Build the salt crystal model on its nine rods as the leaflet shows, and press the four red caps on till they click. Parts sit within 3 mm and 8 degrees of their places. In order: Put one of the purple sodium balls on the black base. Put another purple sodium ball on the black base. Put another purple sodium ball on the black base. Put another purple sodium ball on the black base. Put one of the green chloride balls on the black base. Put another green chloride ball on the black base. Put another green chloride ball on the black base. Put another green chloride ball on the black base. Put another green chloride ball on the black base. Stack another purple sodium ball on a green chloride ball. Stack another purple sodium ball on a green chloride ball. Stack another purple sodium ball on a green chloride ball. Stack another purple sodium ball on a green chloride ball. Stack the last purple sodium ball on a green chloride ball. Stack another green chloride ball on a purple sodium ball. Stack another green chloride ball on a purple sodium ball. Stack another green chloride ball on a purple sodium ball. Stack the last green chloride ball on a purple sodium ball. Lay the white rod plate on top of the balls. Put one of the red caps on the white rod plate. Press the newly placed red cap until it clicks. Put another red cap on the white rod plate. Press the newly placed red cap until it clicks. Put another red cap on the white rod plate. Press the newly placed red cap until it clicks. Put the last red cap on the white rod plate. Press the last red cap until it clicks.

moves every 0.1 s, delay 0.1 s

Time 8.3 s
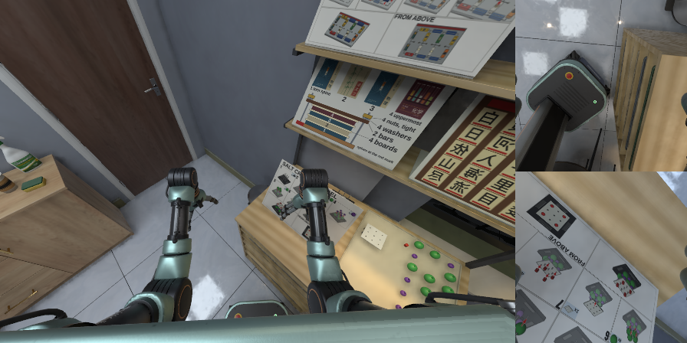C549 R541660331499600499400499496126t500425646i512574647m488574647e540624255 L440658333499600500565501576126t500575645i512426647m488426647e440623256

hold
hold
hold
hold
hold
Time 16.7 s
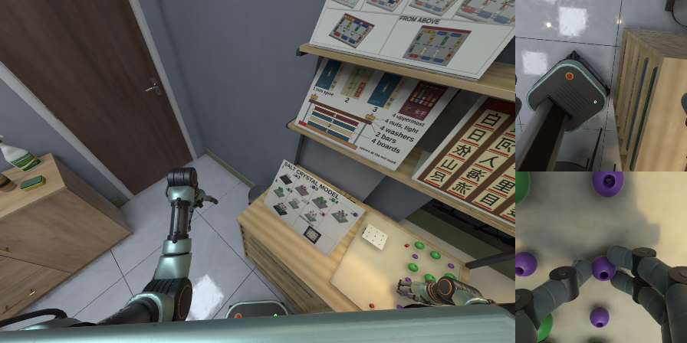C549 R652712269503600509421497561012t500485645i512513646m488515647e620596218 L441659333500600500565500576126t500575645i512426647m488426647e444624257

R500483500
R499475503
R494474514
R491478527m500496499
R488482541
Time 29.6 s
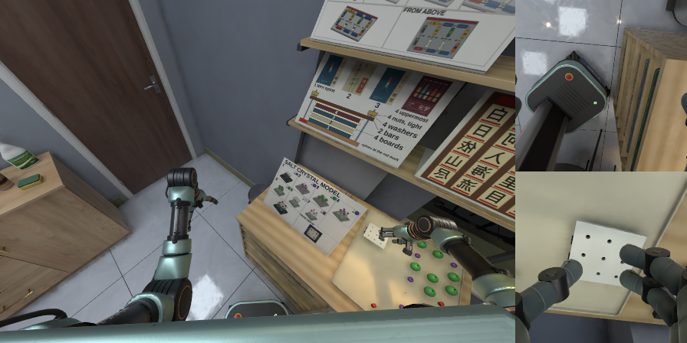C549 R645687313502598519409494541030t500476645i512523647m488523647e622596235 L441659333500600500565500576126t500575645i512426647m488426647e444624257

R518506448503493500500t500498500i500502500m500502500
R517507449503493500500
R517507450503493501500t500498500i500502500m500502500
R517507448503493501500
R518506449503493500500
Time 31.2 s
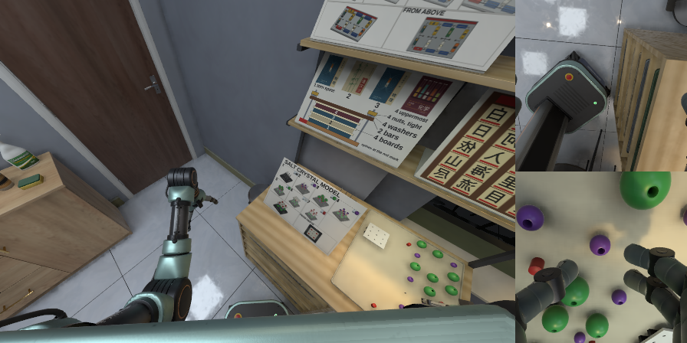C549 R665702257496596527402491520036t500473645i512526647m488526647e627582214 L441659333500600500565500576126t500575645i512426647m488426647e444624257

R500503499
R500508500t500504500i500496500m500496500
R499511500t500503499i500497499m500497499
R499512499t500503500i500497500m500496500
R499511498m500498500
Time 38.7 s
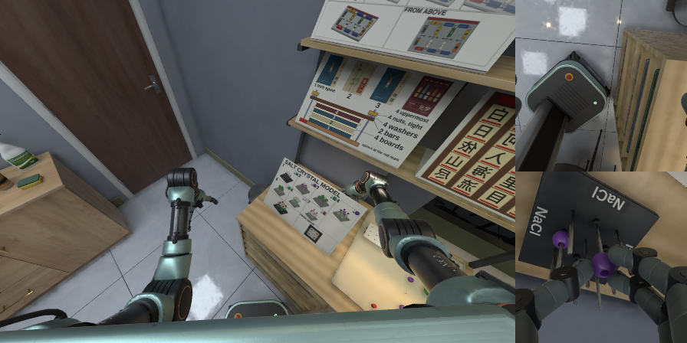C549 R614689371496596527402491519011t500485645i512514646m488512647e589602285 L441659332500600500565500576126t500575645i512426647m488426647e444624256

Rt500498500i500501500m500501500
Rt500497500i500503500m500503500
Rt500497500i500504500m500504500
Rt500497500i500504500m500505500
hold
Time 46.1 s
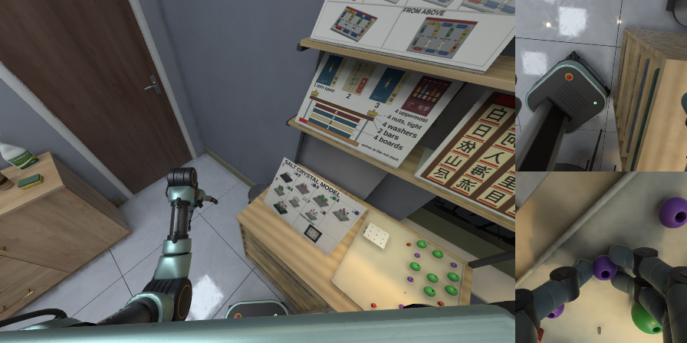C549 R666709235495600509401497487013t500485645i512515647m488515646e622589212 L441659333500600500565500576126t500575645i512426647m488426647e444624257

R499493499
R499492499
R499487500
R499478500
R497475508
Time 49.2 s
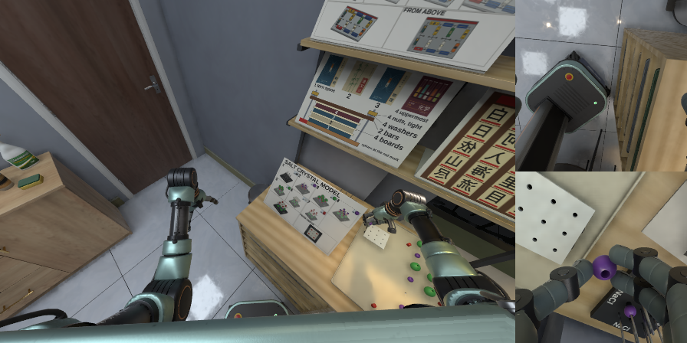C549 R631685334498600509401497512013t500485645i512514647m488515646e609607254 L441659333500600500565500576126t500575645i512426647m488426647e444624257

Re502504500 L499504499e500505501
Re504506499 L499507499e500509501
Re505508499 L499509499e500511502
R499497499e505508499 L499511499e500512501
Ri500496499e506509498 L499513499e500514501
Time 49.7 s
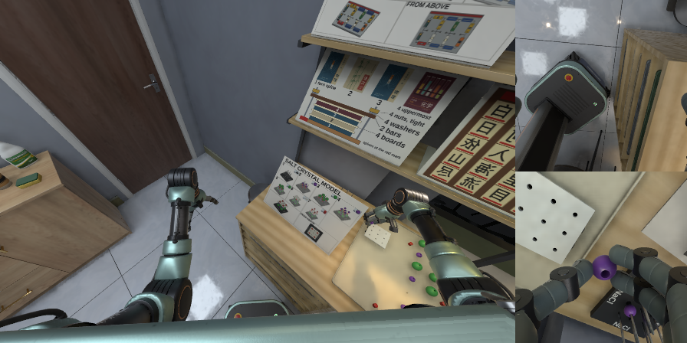C549 R631682334498600510401497512013t500485645i512514647m488515646e610606253 L441659333500600500565500576126t500575645i512426647m488426647e444624257

Re507511498 L499516499e500516502
R499498499500500501500e508512498 L499517498e500518501
Re508512498 L499518499e500520501
Re508512498 L499519499e500520501
R499498499e508512498 L499520499e500520501
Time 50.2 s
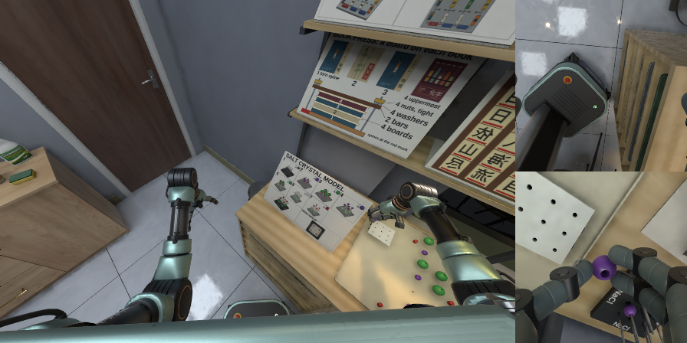C549 R631672334498600509401497512012t500485645i512514647m488515646e615602251 L441659333500600500565500576126t500575645i512426647m488426647e444624257

Re508512499 L499521499e500521500
Re508512499 L499521499e500521500
Re508511499 L499521499e500521501
Re508511500 L499521499e500520501
Re508511500 L499520499e500520501
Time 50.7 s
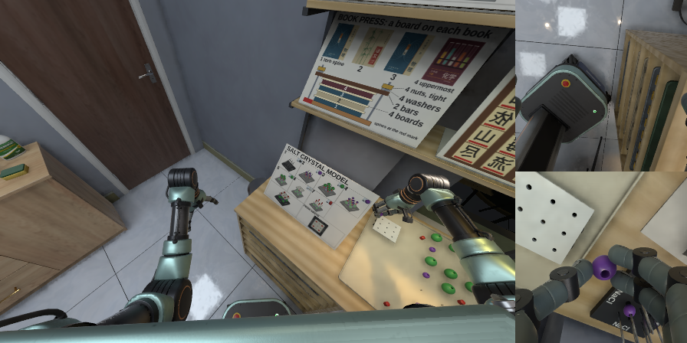C549 R631661334498600509401497512012t500485645i512514647m488515646e620596249 L441659333500600500565500576126t500575645i512426647m488426647e444624257

R499499498i500496498e507511500 L499519499e500521501
Re507510500 L499517499e500521502
R499499499m500497499e506509501 L499515499e500518501
Re504508501 L499513499e500514501
Re503507501 L499512499e500512501
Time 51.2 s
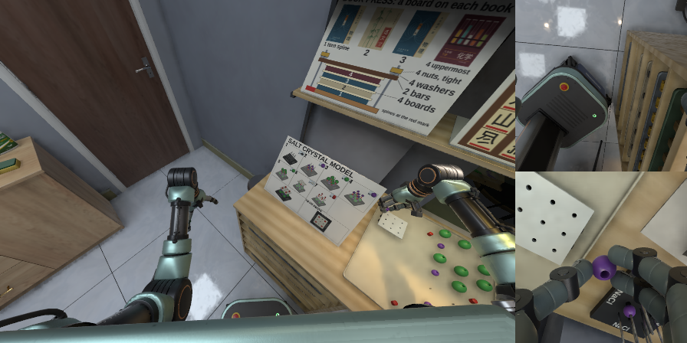C549 R631650334498600509401497512012t500485645i512514646m488515646e625590249 L441658333500600500565500576126t500575645i512426647m488426647e444624257

Rt500504499e503506501 L499510499e500510501
L499507499e500507501
L499505499e500505501
hold
hold
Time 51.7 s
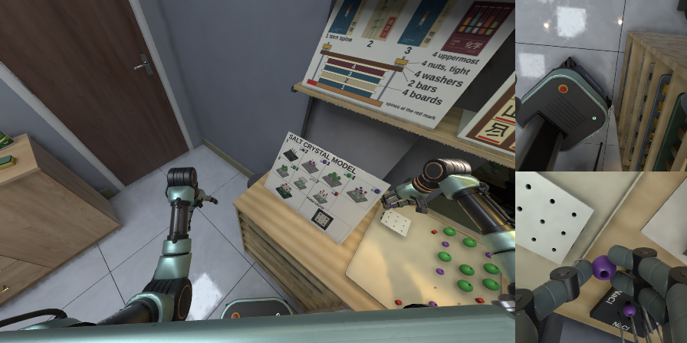C549 R631645334498600509401497512012t500485645i512514646m488515646e627587249 L441658333500600500565500576126t500575645i512426647m488426647e444624257

hold
hold
R496500504
R493499512499501499500
R489498523500502499500
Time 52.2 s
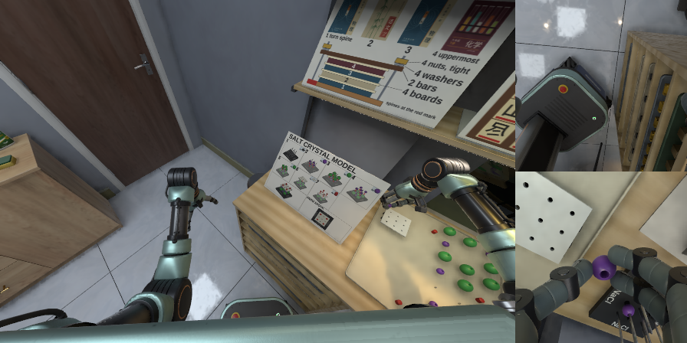C549 R630645335498600509401497512012t500485645i512514646m488515646e626588250 L441658333500600500565500576126t500575645i512426647m488426647e444624257

R486497532500503499500
R483496542500504500500
R480496549500504500500
R479497552500504499500
R481498551501504499500
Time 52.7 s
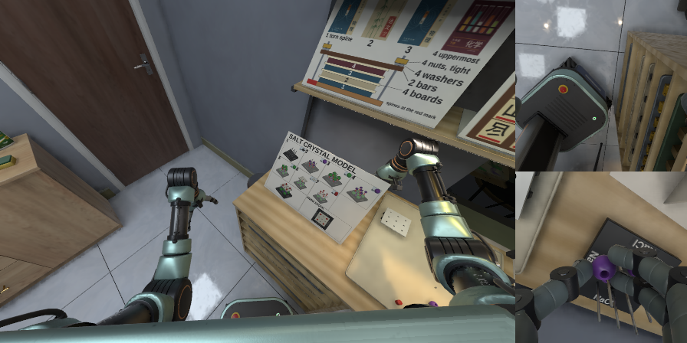C549 R622644357498600508402496518012t500485645i512514646m488515646e608599272 L441659333500600500565500576126t500575645i512426647m488426647e444624257

R482498549501503499500
R484499543
R488499532501501499500
R492500521
R497500509
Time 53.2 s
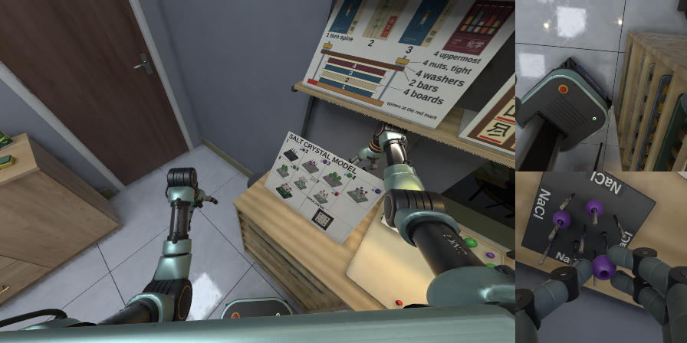C549 R614644379499600508402497522012t500485645i512514646m488515646e591587297 L441659332500600500565500576126t500575645i512426647m488426647e445624256

R499499501
hold
hold
hold
hold
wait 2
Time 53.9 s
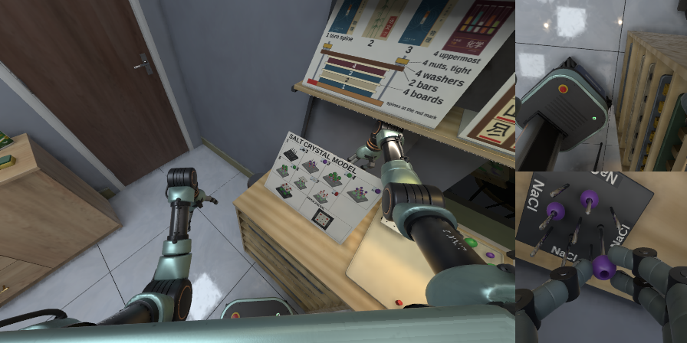C549 R614644381499600509402497522012t500485645i512514646m488515646e589584300 L441659332500600500565500576126t500575645i512426647m488426647e444624256

hold
R499502498
R499505497
R498506498
R499506499
R499507499
R499508498
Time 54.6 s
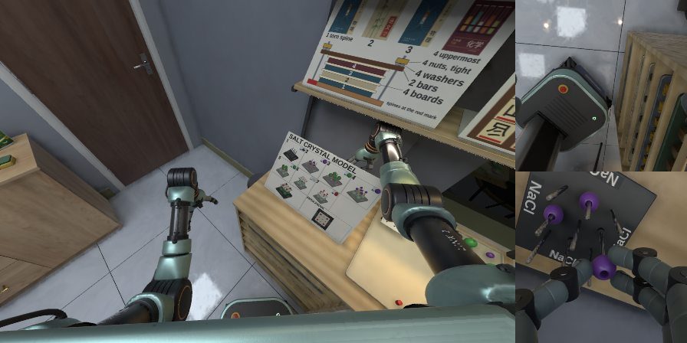C549 R613647381499600509402497522012t500485645i512514646m488515646e589585300 L441659332500600500565500576126t500575645i512426647m488426647e444624256

R499509498
R499508498
R499505498i500498500m500498500
Rt500503499i500499500m500499500
Rt500501500i500499500m500499500
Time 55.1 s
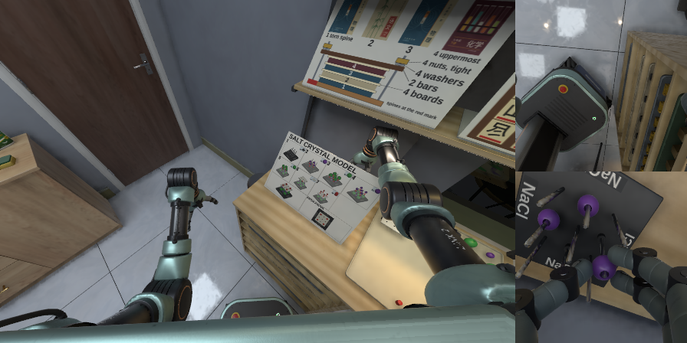C549 R613652381499600509402497522012t500485645i512514646m488515646e588584300 L441659332500600500565500576126t500575645i512426647m488426647e444624256

Rt500499500i500500499m500500499
Rt500498500i500502500m500502500
Rt500496500i500503500m500504500
Ri500503500
Rt500497500i500503500m500502500
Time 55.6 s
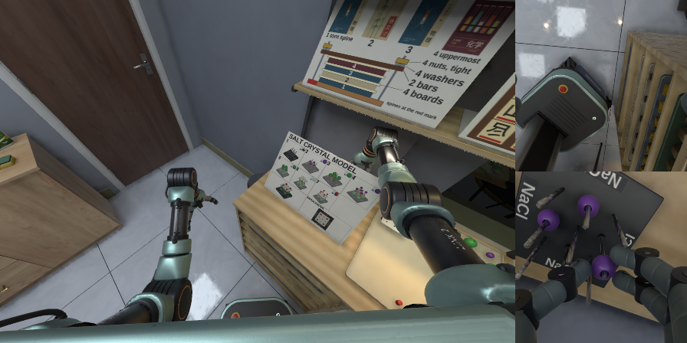C549 R613652381499600509402497522017t500483646i512516647m488517646e588584300 L441659332500600500565500576126t500575645i512426647m488426647e444624256

hold
R499497498
R499490498i500501500
R501482497
R507478490
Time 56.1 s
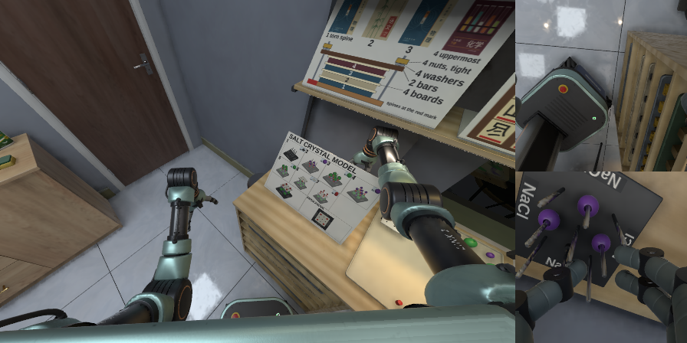C549 R613651381499600509402497522022t500480646i512519647m488519646e588585300 L441659332500600500565500576126t500575645i512426647m488426647e444624256

R515480481t500499500i500501500m500501500
R525488471500499500500
R533494464501498500500t500498500i500502500m500502500
R536499461501497501500
R537501459501497501500t500498500i500502500m500502500
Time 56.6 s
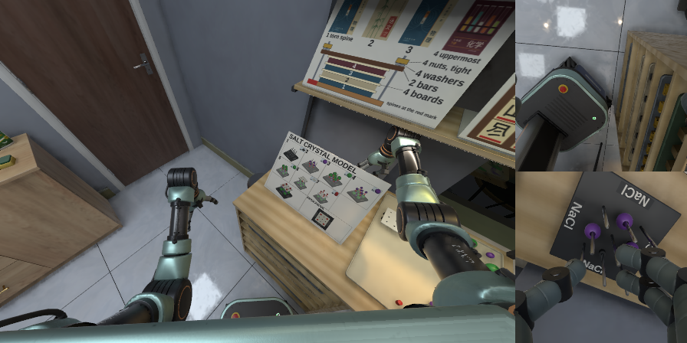C549 R624644370499599510402497520024t500479646i512520647m488520646e599592288 L441659332500600500565500576126t500575645i512426647m488426647e444624256

R536503459502497501500
R537505459502497500500t500498500i500502500m500502500
R536505460502496500500
R536506460501496501500t500498500i500502500m500502500
R536507461501497501500
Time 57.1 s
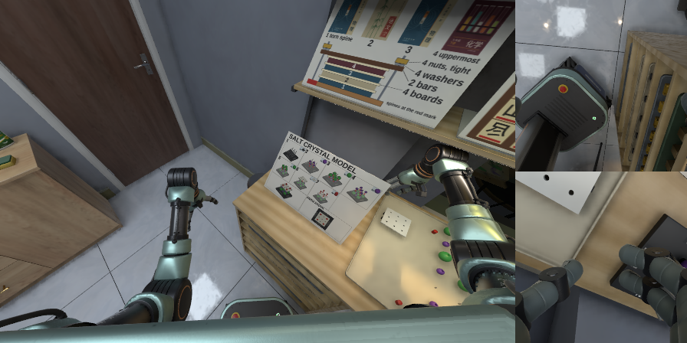C549 R644646348498599513401496514029t500476646i512523647m488522647e618592266 L441659333500600500565500576126t500575645i512426647m488426647e444624257

R536508461502497500500t500498500i500502500m500502500
R536507460502497500500
R536507460502497501500t500498500i500502500m500502500
R536507461501497501500
R535507461501497500500
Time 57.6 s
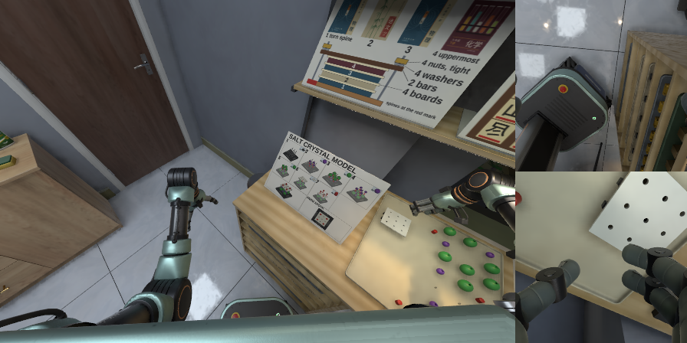C549 R664651327496599516400495508034t500474646i512525647m488525647e630580248 L441659333500600500565500576126t500575645i512426647m488426647e444624257

R535508461501498500500
R534508462501498500500
R528509469
R521511477
R511514485
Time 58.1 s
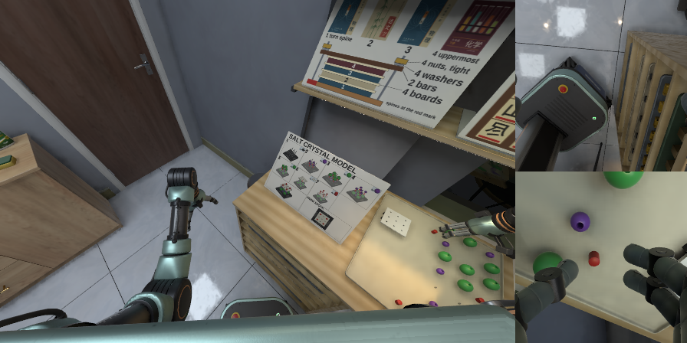C549 R683656308495598517400494504036t500473646i512526647m488526647e633573243 L441659333500600500565500576126t500575645i512426647m488426647e444624257

R505514492
R501508496
hold
hold
hold
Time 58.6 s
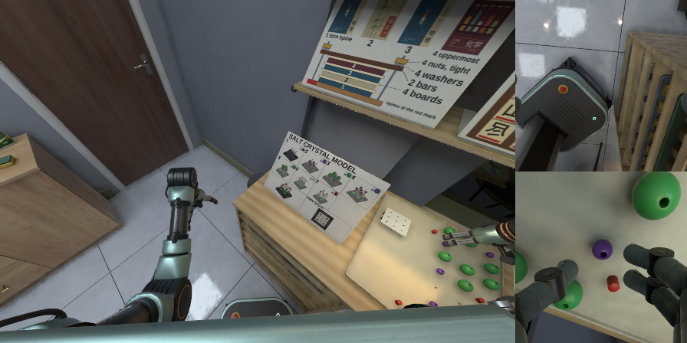C549 R686662304495598517400494504036t500473646i512526647m488526647e631578246 L441659333500600500565500576126t500575645i512426647m488426647e444624257

R499499499501500500500
hold
R498503499
R498507499t500503500i500497500m500497500
R498510500t500504499i500497499
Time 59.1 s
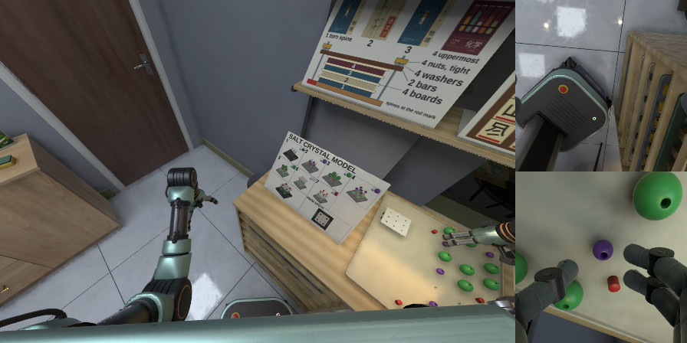C549 R687663304495598518400494504036t500473646i512526647m488526647e631579246 L441659333500600500565500576126t500575645i512426647m488426647e444624257

R498511500t500504500i500497500m500497500
R499510499t500503500i500498500
R499508499t500504499i500497499m500497499
R498504499t500501500i500499500m500499500
Rt500504499i500497499m500497499
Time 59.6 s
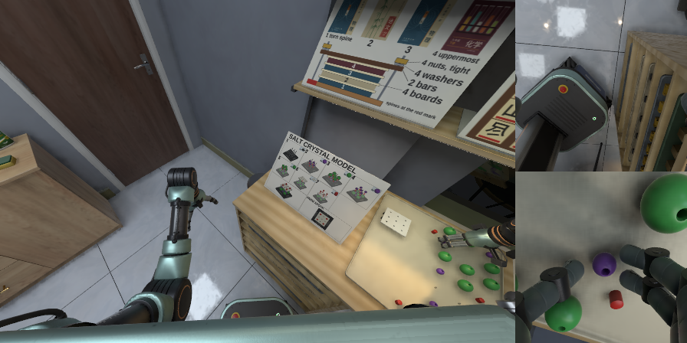C549 R686669304494598518400494504027t500478645i512522646m488522646e628583251 L441659333500600500565500576126t500575645i512426647m488426647e444624257

Rt500501500i500500501m500500501
Rt500504499i500498500m500497500
Rt500503501i500497501
Rt500503501i500495500m500495500
Rt500503501i500495500m500496500
Rt500505500i500495500m500496500
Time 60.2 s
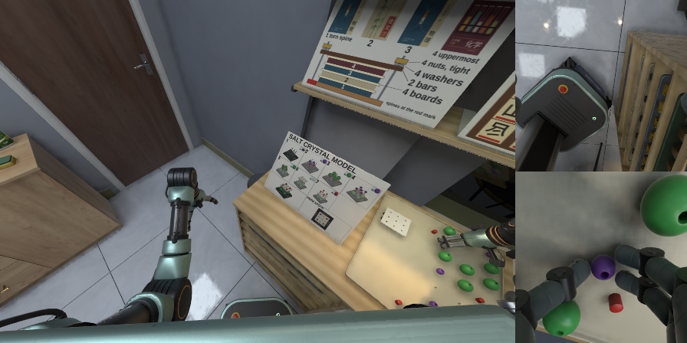C549 R686669304495598518400494504018t500483645i512518647m488518646e628583251 L441659333500600500565500576126t500575645i512426647m488426647e444624257

Rt500505500i500495500m500495500
Rt500501500i500495500m500500501
R499499499t500503498i500498499m500498499
Rt500505497i500497498m500496498
Rt500505498i500498499m500497499
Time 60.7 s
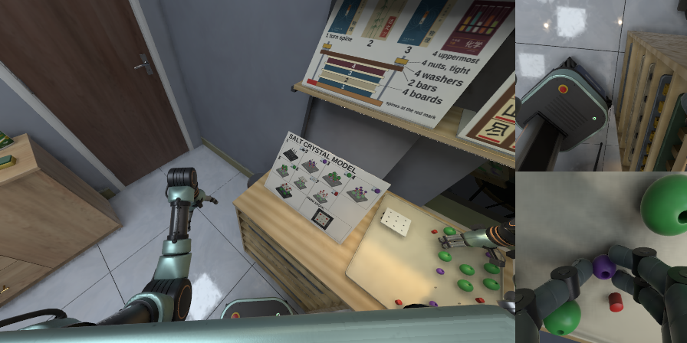C549 R686669304495598518400494504013t500485646i512514647m488516647e628583252 L441659333500600500565500576126t500575645i512426647m488426647e444624257

Rt500504499i500498499m500498499
hold
hold
hold
hold
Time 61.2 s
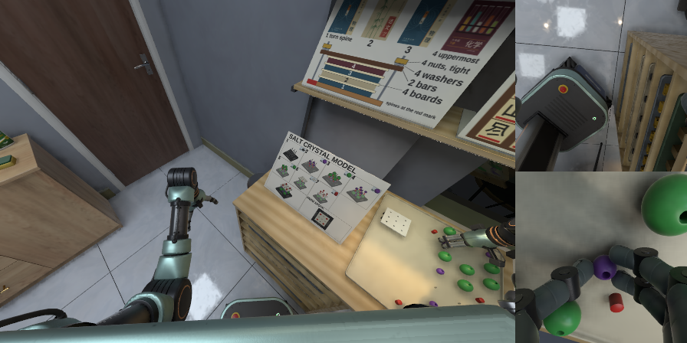C549 R686669304495598518400494504012t500486646i512515647m488516647e628583252 L441659333500600500565500576126t500575645i512426647m488426647e444624257

R498498499
hold
Rm500497499
hold
hold
R498496499
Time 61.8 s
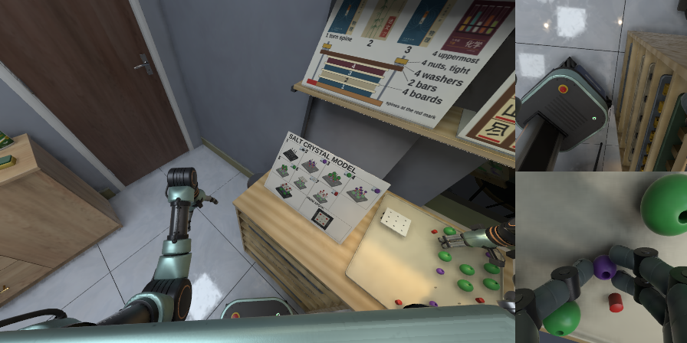C549 R686669304495598518400494504012t500486646i512515647m488516646e628583252 L441659333500600500565500576126t500575645i512426647m488426647e444624257

R498494499i500497499
R498492499
R498491499
R499484499
R498476500
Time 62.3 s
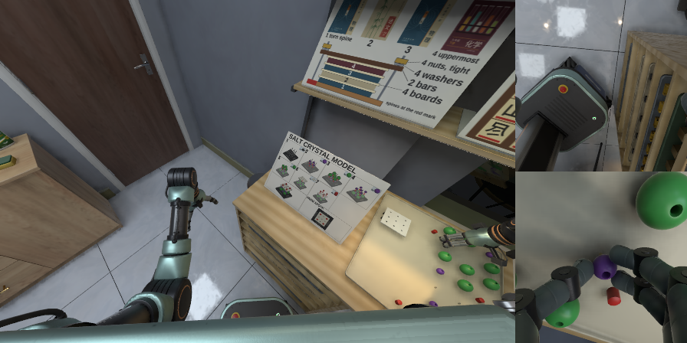C549 R686667304495598518400494504012t500486646i512515647m488515646e629582249 L441659333500600500565500576126t500575645i512426647m488426647e444624257

R491474507
R483476517
R475481528500502500500
R469485535500504500500
R466487539500504501500
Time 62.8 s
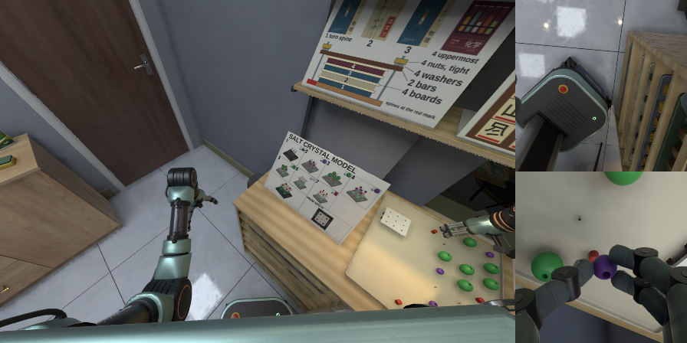C549 R680656312495598518400494505012t500486646i512515647m488515646e633575244 L441659333500600500565500576126t500575645i512426647m488426647e444624257

R466488539500504501500
R466488539501505500500
R466487539501505500500
R465487539500504500500
R465488540500504500500
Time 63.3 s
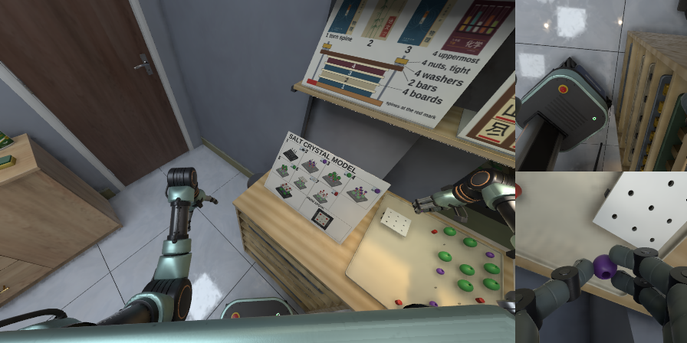C549 R662650334496598518401494514012t500486646i512515647m488515646e628583253 L441659333500600500565500576126t500575645i512426647m488426647e444624257

R466489540500505500500
R466490539500505500500
R466490539501505499500
R467492539501505499500
R466494539500505500500
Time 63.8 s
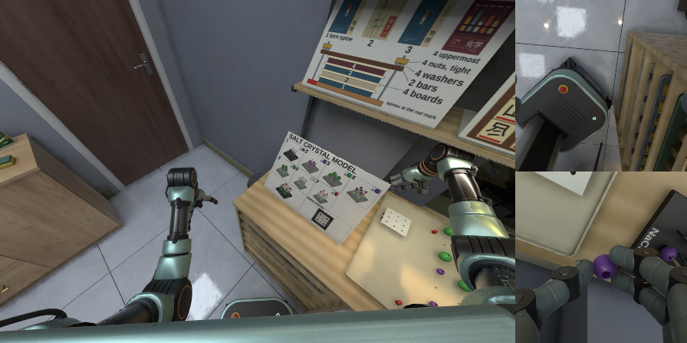C549 R644644356498598518403494522012t500486646i512515647m488515646e615591272 L441659333500600500565500576126t500575645i512426647m488426647e444624257

R466495539500504500500
R468497536500503500500
R471499533
R478501524501501499500
R486502514
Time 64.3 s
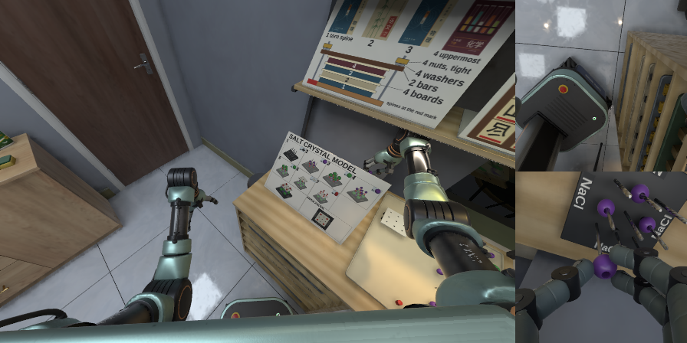C549 R627643377499598518404493529012t500486646i512515647m488515646e598588292 L441659332500600500565500576126t500575645i512426647m488426647e444624256

R493501505
hold
hold
hold
hold
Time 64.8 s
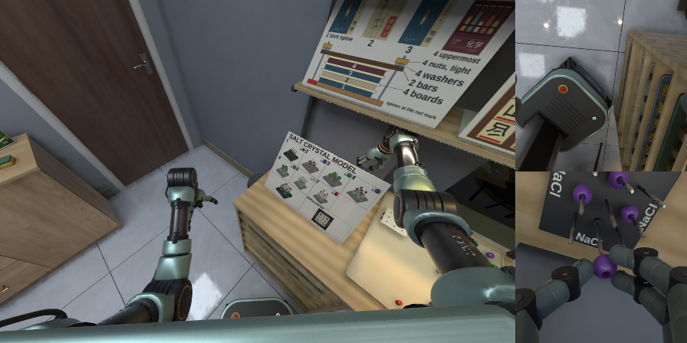C549 R623644381500598519404494529012t500486646i512515647m488515646e595586296 L441659332500600500565500576126t500575645i512426647m488426647e444624256

hold
R500499498
hold
R500498498
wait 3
R499502499
